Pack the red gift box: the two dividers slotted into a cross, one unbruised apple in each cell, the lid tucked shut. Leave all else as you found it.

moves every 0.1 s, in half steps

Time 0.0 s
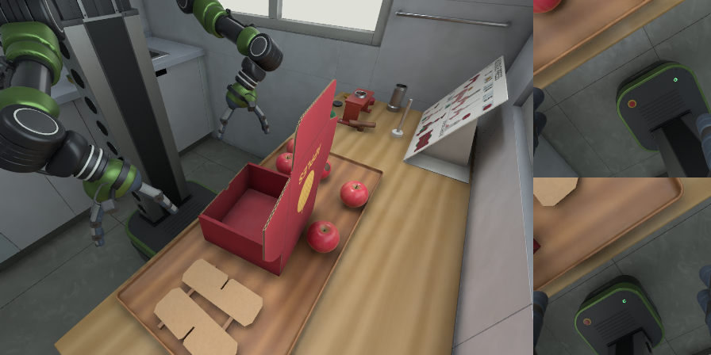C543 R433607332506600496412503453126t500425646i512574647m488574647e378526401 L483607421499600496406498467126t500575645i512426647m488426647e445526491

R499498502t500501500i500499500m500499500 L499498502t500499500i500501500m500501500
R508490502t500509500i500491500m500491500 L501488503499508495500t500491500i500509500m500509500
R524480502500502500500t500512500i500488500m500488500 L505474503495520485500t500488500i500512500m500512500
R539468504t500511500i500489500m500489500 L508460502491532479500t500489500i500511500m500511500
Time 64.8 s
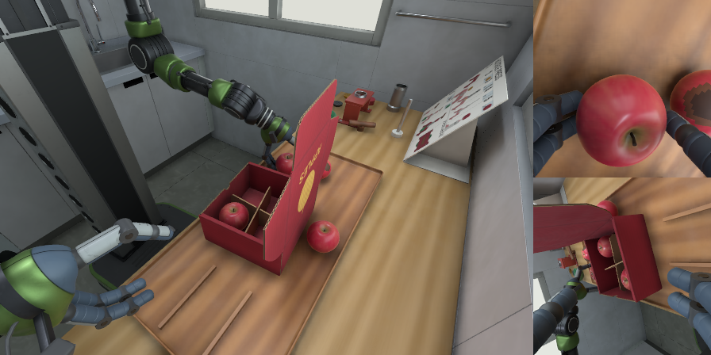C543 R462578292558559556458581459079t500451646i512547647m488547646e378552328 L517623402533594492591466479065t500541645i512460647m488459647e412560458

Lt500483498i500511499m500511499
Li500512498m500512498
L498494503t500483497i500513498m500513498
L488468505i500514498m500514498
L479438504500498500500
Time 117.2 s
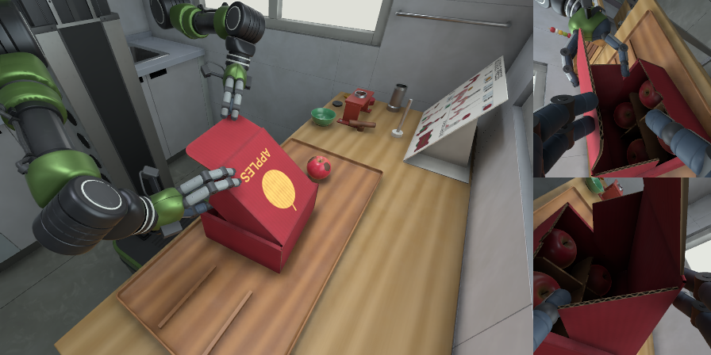C543 R478590338576523561543412479088t500446646i512551647m488551647e393528361 L478577384490549414475583550042t500529645i512471647m488470646e426535484

L508566498
L517562491m500503500
Rt500502500 L523556488m500504500
L530546485m500505500
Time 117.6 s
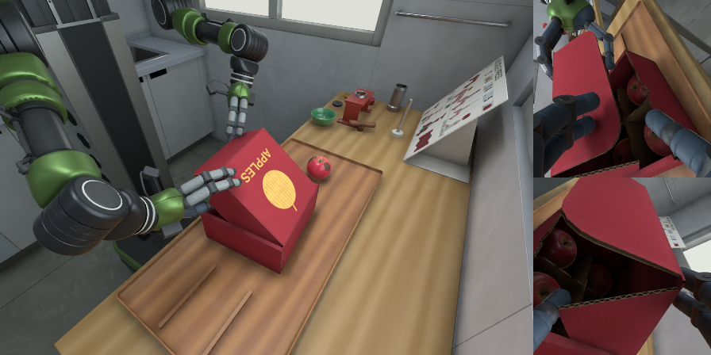C543 R479590338576523561543412479088t500446645i512551647m488551647e393528361 L480587383490549414475583550041t500529645i512473647m488470647e428535483

L532536484i500499500m500505500
Rt500502500 L527526486m500505500
Rt500503500 L522516490
L512508495
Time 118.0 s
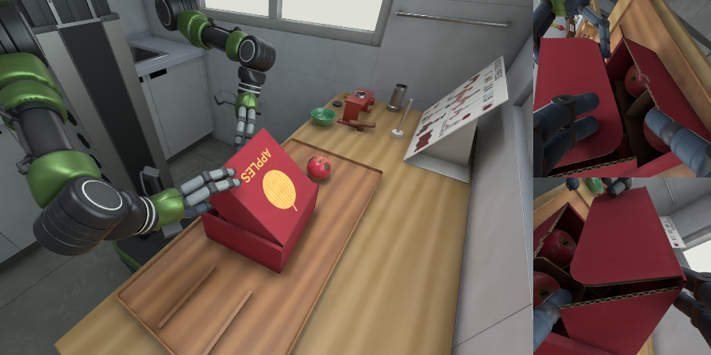C543 R479590338576523561543412479087t500447645i512551647m488551647e393528361 L485592380490550414475583550040t500529645i512472647m488472647e433535478

hold
L502500501500500500500
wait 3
Lm500501499
Rt500496500i500504500m500504500
hold
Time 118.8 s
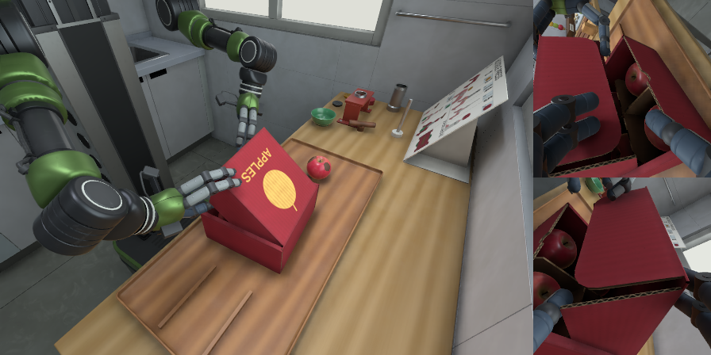C543 R479590338576523561543412479087t500447645i512552647m488552647e393528361 L485592380490550414475583550040t500529645i512472647m488474646e433535478

Rt500495500 Lm500499500
Rt500498500
R498500496494498506500
R495500488482494515500
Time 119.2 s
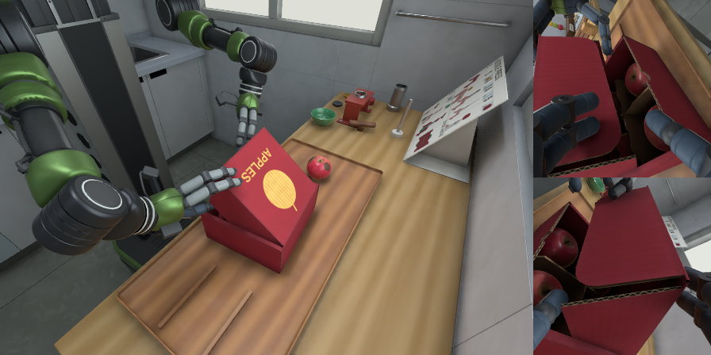C543 R478590337575525561545413481094t500443645i512555647m488555647e393528361 L485592380490550414475583550040t500529645i512472647m488473646e433535478

R494498483471492522500
R492498477465490528500 Lm500499501
R489500482464490526500t500502500i500499500m500499500 L498506503m500498501
R487504490464490518500t500507500i500496500m500496500 L495518504
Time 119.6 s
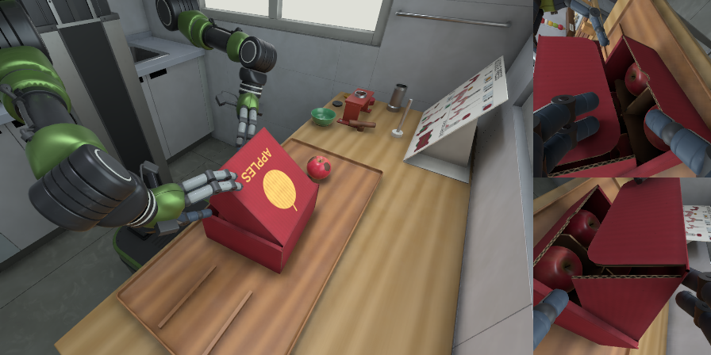C543 R477591334566548558558419501093t500444645i512555647m488554647e394528363 L485592380490550414475583550040t500529645i512472647m488472647e433535478

R485510498466490510500t500503500i500499500m500499500 L493528505502500501500
R483512502466492506500t500510500i500493500m500493500 L490534506
R483516502468490502500t500513500i500489500m500490500 L490534506
R482522503470488499500 L486540508
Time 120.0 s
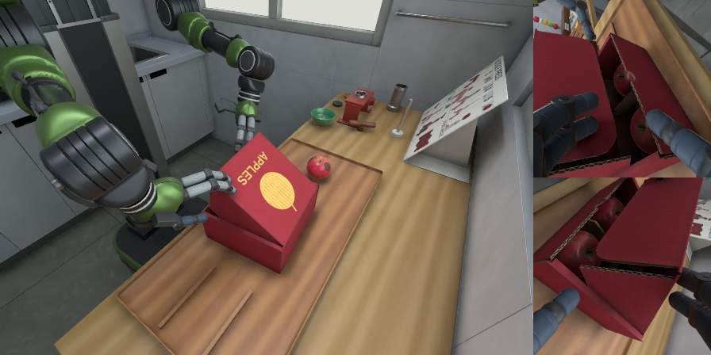C543 R474593333561561551560423521075t500456646i512551647m488546647e391530368 L484598381490550414475582551040t500529645i512472647m488472647e433535478

R484528504474484497500t500496500i500497500m500501500 L486540508
R485530505476484498500 L486540508
R488528505479484497500t500494500i500495500m500503500 L487536506
R491524504480484498500 L489532507
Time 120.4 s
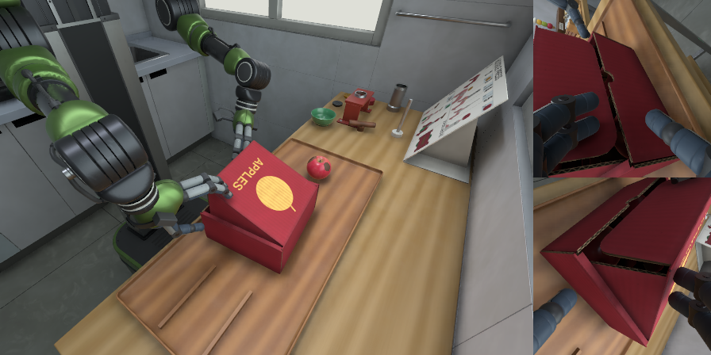C543 R472599333557567547556426537081t500451646i512551647m488548647e388532371 L481606382490550414474582551040t500529645i512472647m488473647e433535478

R493522505482486499500t500502500i500498500 L484518512m500498500
R492522507486492504500t500506500i500496500m500496500 L474500517m500497500
R491528508489496507500 L474476533t500503500i500497500m500493500
R491534508491500508500t500506500i500495501m500495500 L487456555m500496500
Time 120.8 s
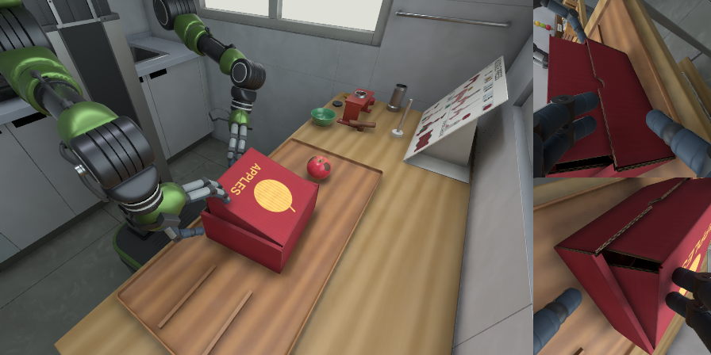C543 R471603334553572544556431545074t500457646i512550646m488545647e387532373 L478605386490550414474582551043t500530645i512471647m488469647e430535481

R489542507492500509500t500505499i500493500m500495499 L504440569t500505500i500495500m500495500
R489544507492500509500t500498500i500494500m500499500 L514432575i500496500
R492542507493500508500i500494500 L516432576t500506500i500494500m500495500
R493538505493500508500 L517432575
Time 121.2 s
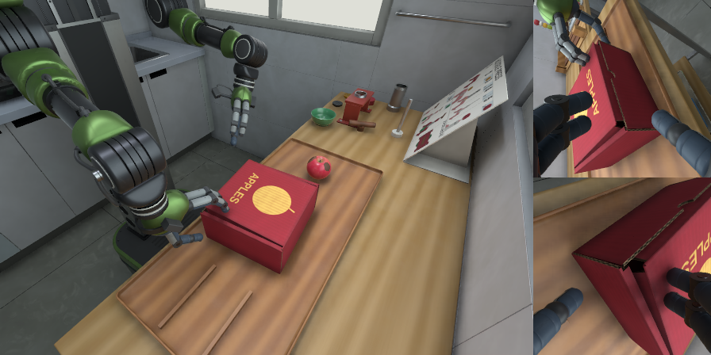C543 R469611335550576541560436548071t500456646i512545647m488544647e388532373 L480594399490550414474582551054t500536645i512465647m488465647e422535487

R496528502i500495500 L513444561
R497514501 L507464536
hold
hold
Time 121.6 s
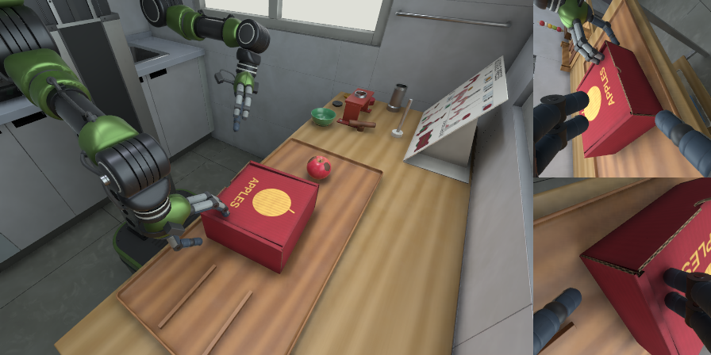C543 R469613335548578540561437549072t500455646i512543647m488545647e389532373 L481588405490550414474582551057t500538645i512463647m488463647e418534489

hold
R490474489
R479448476t500495500i500502500m500503499
R459428462t500493500i500507500m500506499
R441426459i500508500m500506500
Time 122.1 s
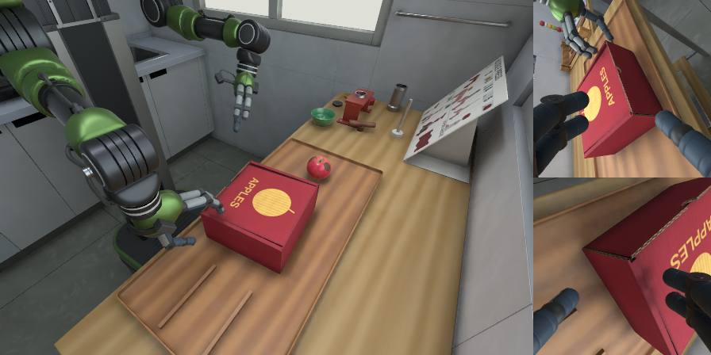C543 R466607331548578540561437549077t500452646i512544647m488547646e387532374 L482588405490550414474582551058t500538645i512463647m488463647e418534488

R428428456
R421428454
R419430453
R422434455
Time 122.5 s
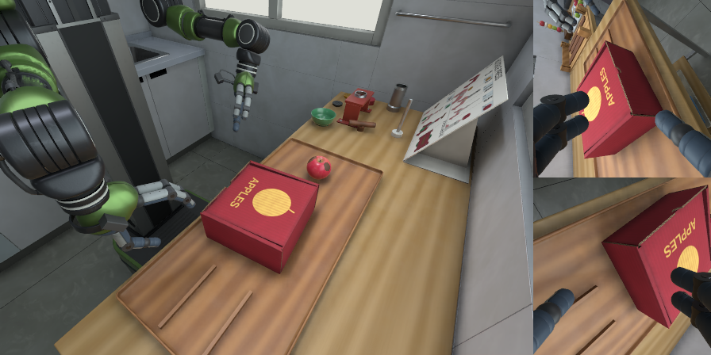C543 R453594323548578540561437549084t500449646i512550647m488551647e381533376 L481588405490550414474582551058t500538645i512463647m488463647e418534488

R445454468
hold
hold
hold
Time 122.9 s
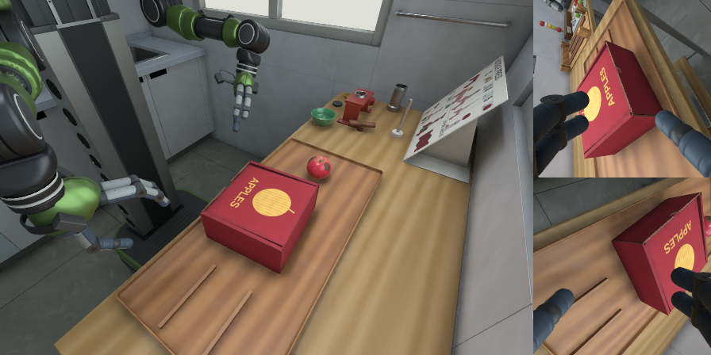C543 R446588319548578540561437549084t500449646i512550647m488551647e379534376 L481588405490550414474582551058t500538645i512463647m488463647e418534488

hold
hold
hold
hold
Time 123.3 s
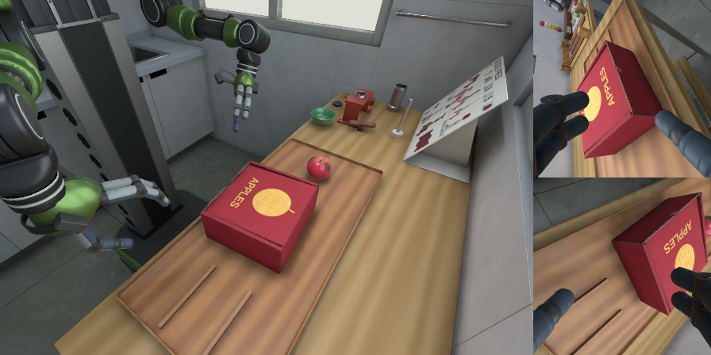C543 R446588319548578540561437549084t500449646i512550647m488551647e379534375 L481588405490550414474582551058t500538645i512463647m488463647e418534488

hold
hold
hold
hold
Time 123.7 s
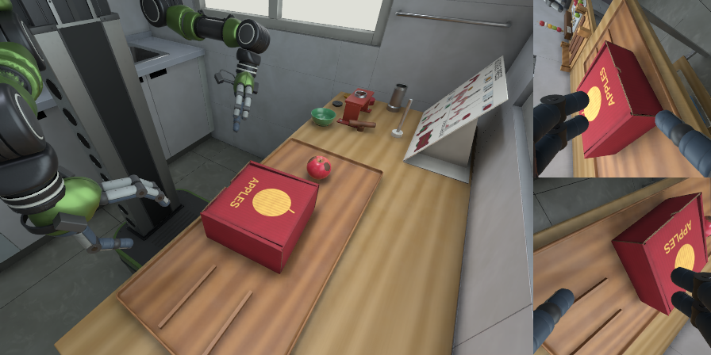C543 R446588319548578540561437549084t500449646i512550647m488551647e379534375 L481588405490550414474582551058t500538645i512463647m488463647e418534488

done
